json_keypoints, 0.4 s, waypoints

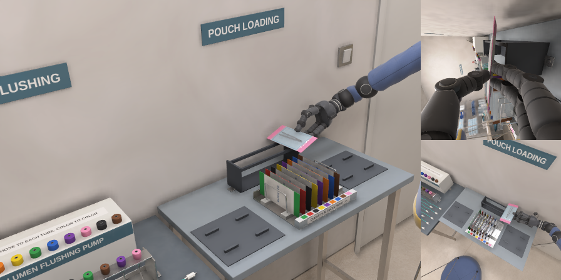R 711 -436 141, 29 92 -25, -13 -22 -97, 0, tips 0 -12 176, 15 9 178, -15 9 178. Base. Camera 21 936 859, 57 -69 -44, -79 -61 -6
{"arm": {"points": [676.5, -547.0, 170.8, 712.5, -433.9, 150.7, 709.9, -438.3, 131.4], "thumb": [0.0, -12.2, 175.9], "index": [15.2, 9.0, 177.8], "middle": [-15.2, 8.9, 177.7]}, "base": [0.0, 0.0, 0.000]}

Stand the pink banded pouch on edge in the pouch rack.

{"arm": {"points": [660.7, -525.6, 242.3, 697.9, -420.3, 197.1, 687.4, -425.5, 180.9], "thumb": [0.0, -8.3, 174.9], "index": [15.2, 5.6, 176.6], "middle": [-15.2, 5.7, 176.7]}}
